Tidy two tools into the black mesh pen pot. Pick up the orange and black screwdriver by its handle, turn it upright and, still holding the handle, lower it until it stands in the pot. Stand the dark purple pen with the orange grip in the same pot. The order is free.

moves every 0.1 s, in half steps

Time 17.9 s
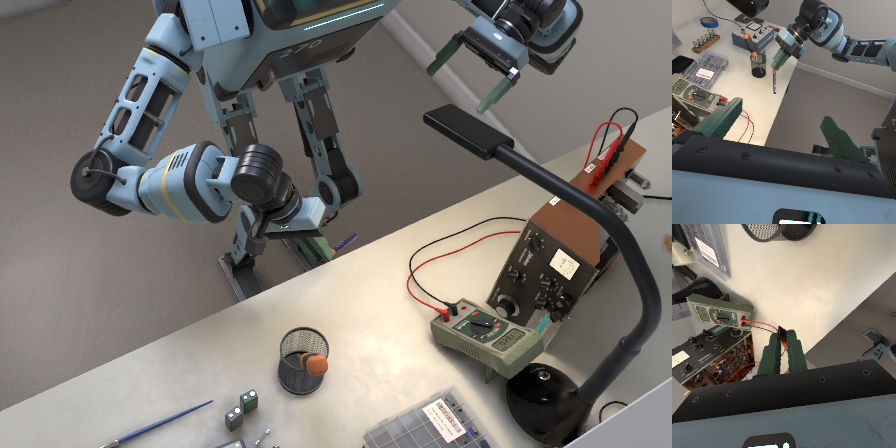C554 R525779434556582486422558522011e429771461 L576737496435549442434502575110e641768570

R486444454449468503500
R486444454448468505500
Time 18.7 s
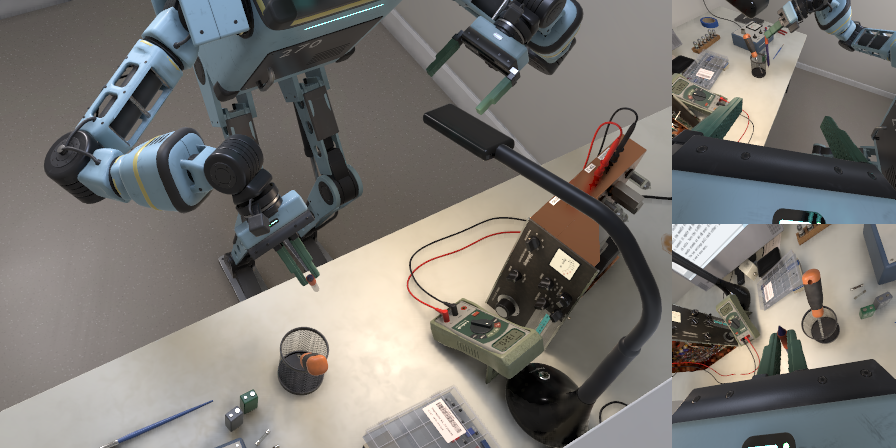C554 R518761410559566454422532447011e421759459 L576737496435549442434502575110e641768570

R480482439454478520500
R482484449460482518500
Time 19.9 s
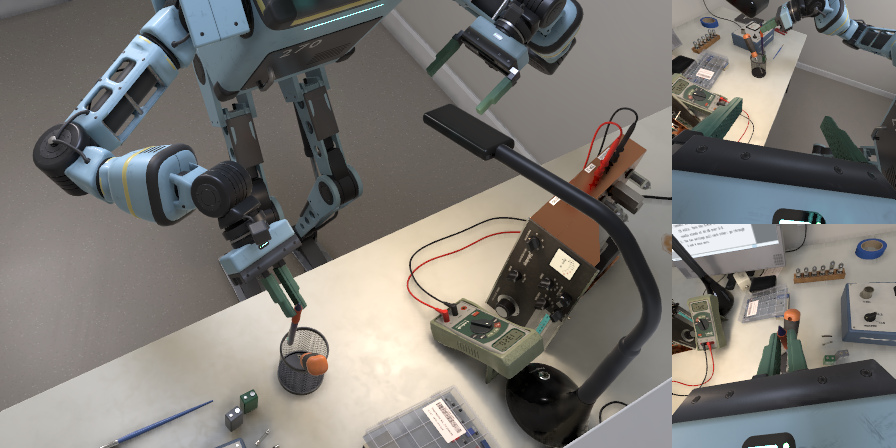C554 R514764398558557441428500430011e417758461 L576737496435549442434502575110e641768570

R500574500
R500578500
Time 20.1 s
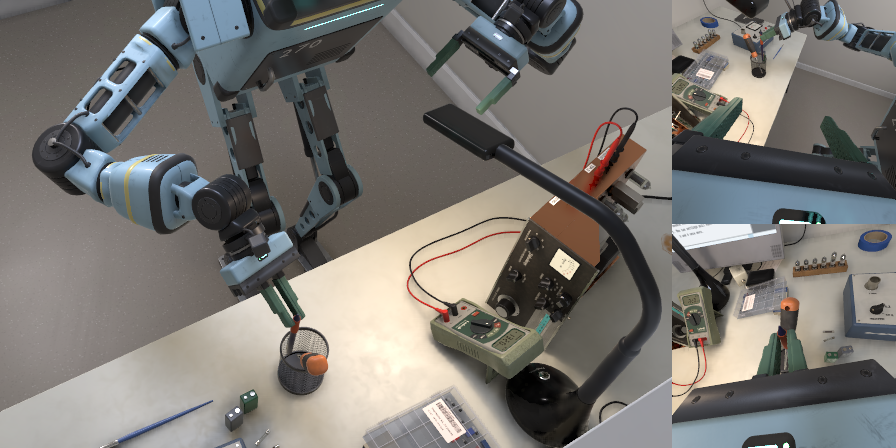C554 R514772398558557441428500430011e416760463 L576737496435549442434502575110e641768570

R500572500e496528517
R498560501e499522513
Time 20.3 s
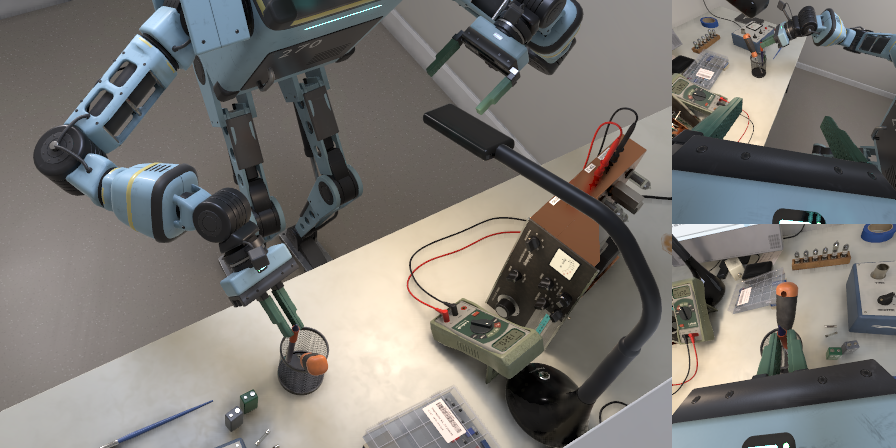C554 R514780398558557441428500430011e415763464 L576737496435549442434502575110e641768570

R499540503e500518511
R500522500
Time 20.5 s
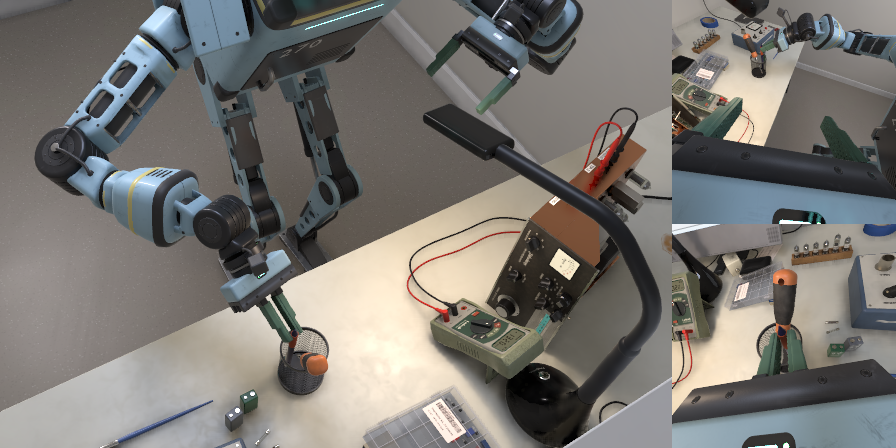C554 R514783398558557441428500430011e415765466 L576737496435549442434502575110e641768570

hold
R500502500
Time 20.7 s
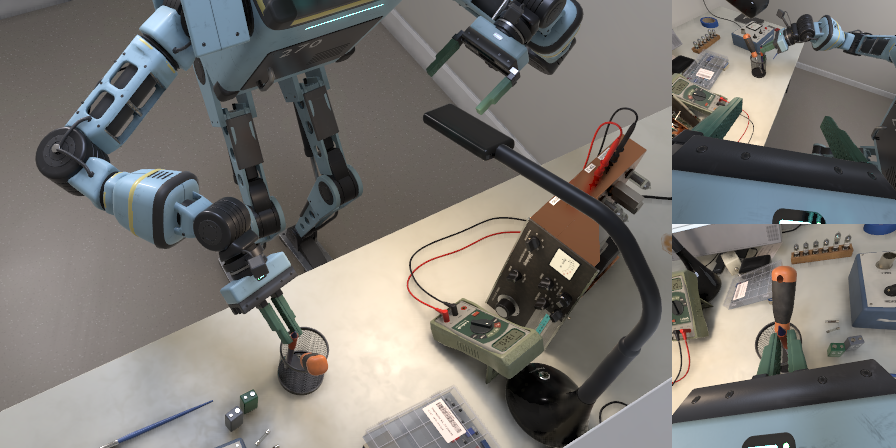C554 R514784398558557441428500430011e415766466 L576737496435549442434502575110e641768570

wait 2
R500500500
R500502500
hold
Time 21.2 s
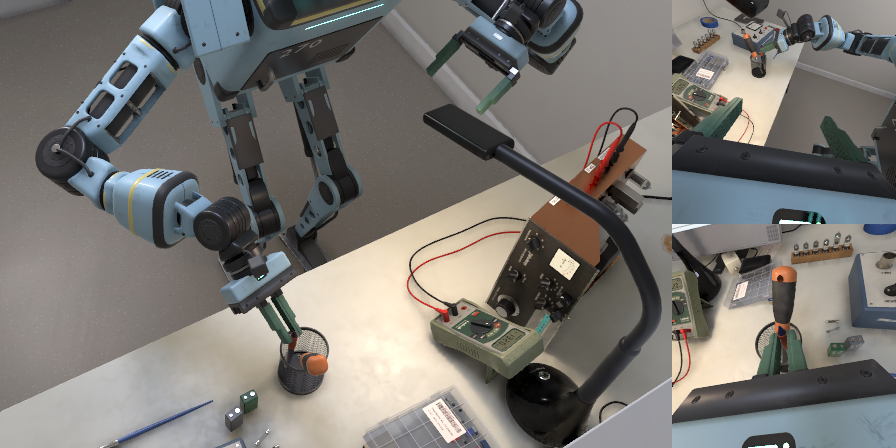C554 R514784398558557441428500430011e415766466 L576737496435549442434502575110e641768570

R500504500
hold
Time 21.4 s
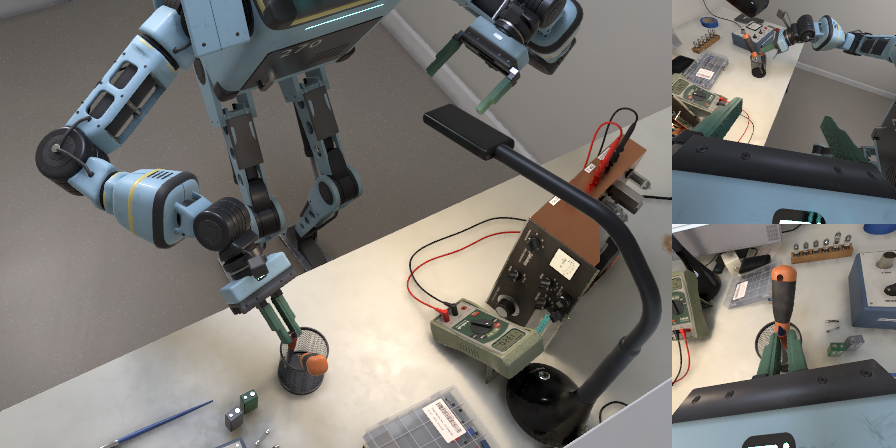C554 R514784398558557441428500430011e415766466 L576737496435549442434502575110e641768570

R500504500
hold
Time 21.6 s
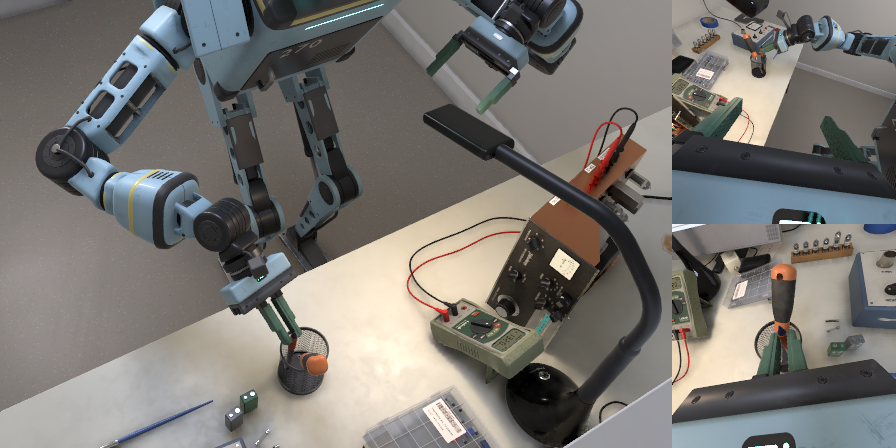C554 R514785398558557441428500430011e415766466 L576737496435549442434502575110e641768570

R500502500
R500502500
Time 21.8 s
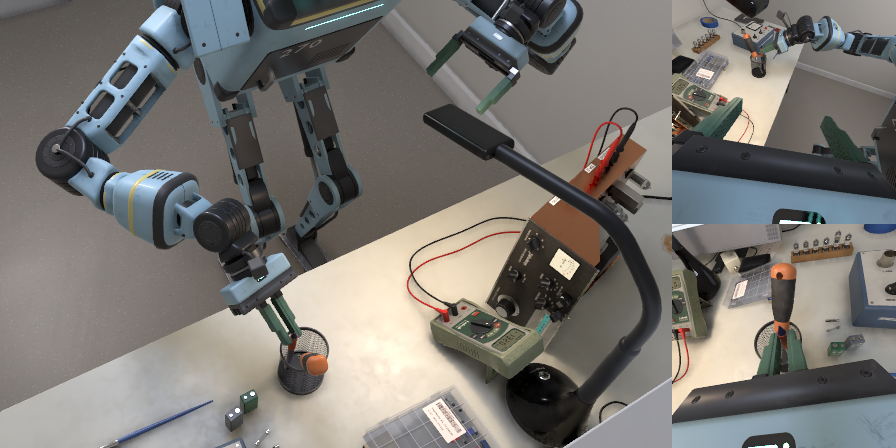C554 R514785398558557441428500430011e415766466 L576737496435549442434502575110e641768570

R500504500
R500504500
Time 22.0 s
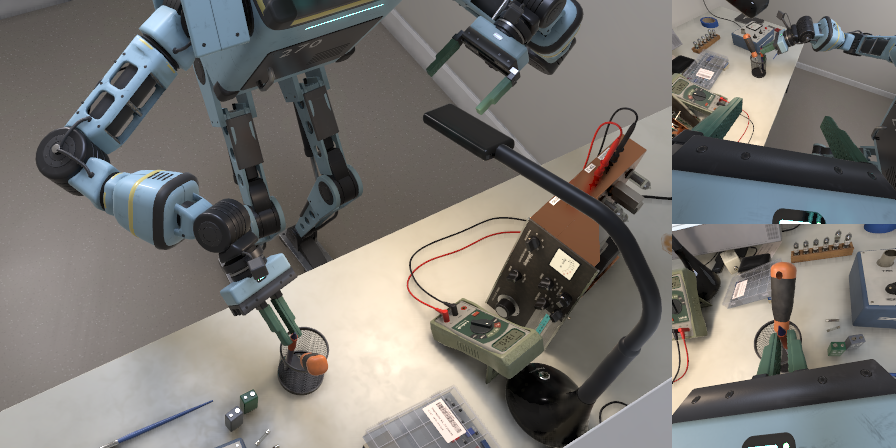C554 R514785398558557441428500430011e415766466 L576737496435549442434502575110e641768570

hold
R500502500
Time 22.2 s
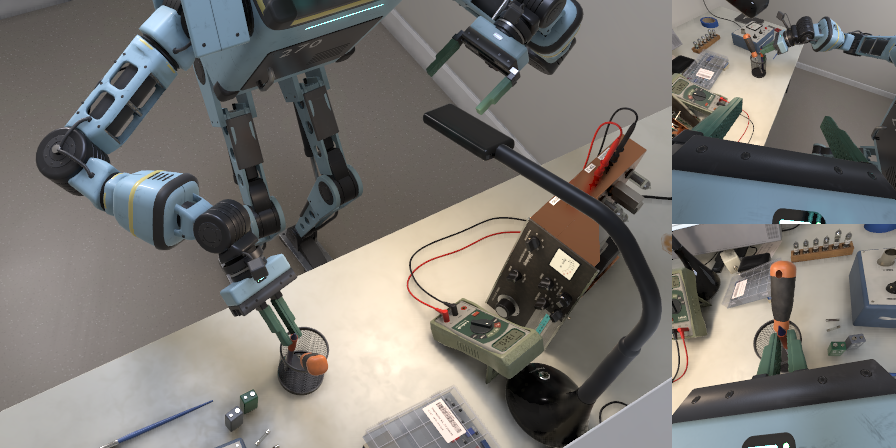C554 R514786398558557441428500430011e415766466 L576737496435549442434502575110e641768570

R500504500
R500504500
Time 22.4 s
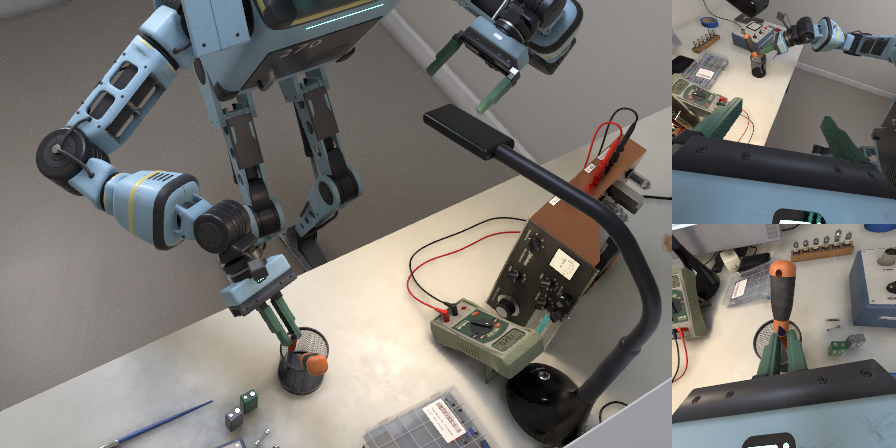C554 R514786398558557441428500430011e415766466 L576737496435549442434502575110e641768570

R500504500
R500500500
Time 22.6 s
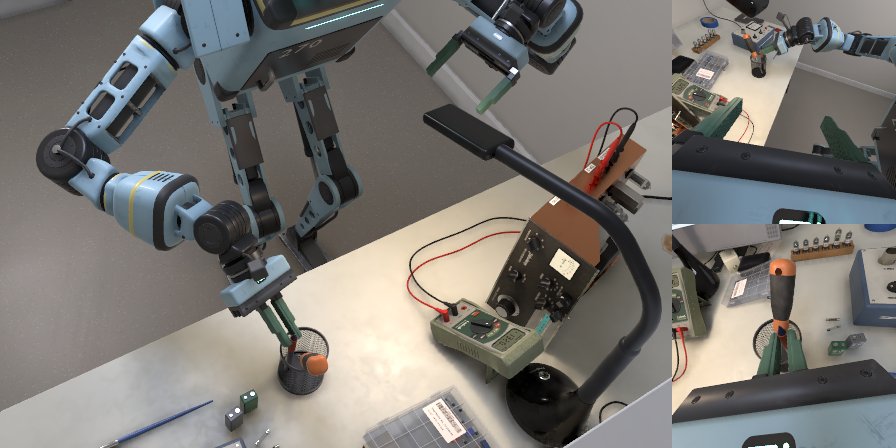C554 R514786398558557441428500430011e415766466 L576737496435549442434502575110e641768570

hold
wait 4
R500500500500500500521
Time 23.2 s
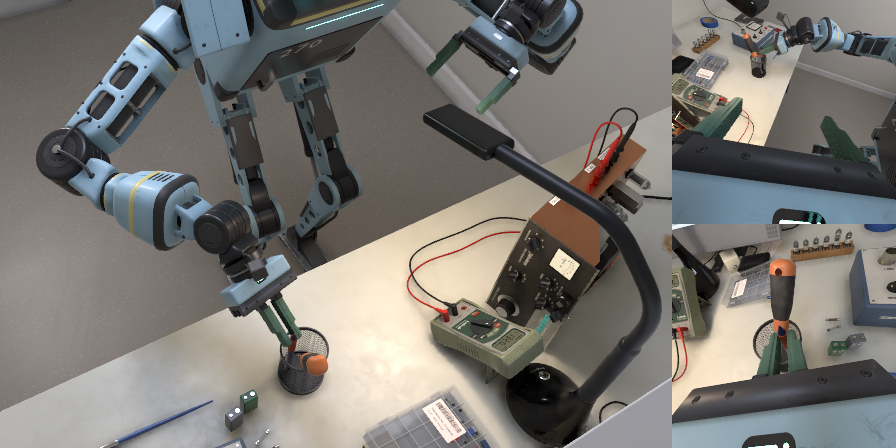C554 R514786398558557441428500430011e415766466 L576737496435549442434502575110e641768570

hold
hold
